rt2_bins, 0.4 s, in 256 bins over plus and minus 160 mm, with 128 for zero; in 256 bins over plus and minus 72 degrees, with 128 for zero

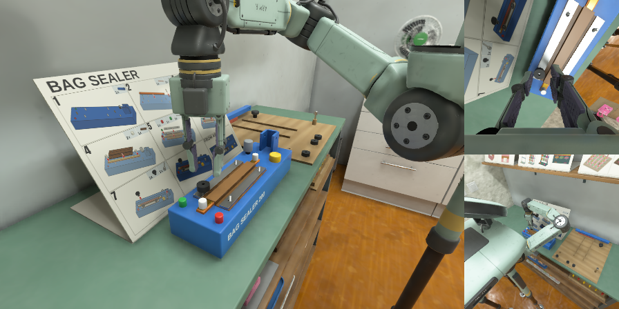R 554 163 123, -1 0 -100, -91 -41 1, 32. Base. Camera 323 460 323, 46 -77 -45, -86 -51 0

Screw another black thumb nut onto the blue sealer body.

0 119 58 139 128 127 184 180 128 128 128
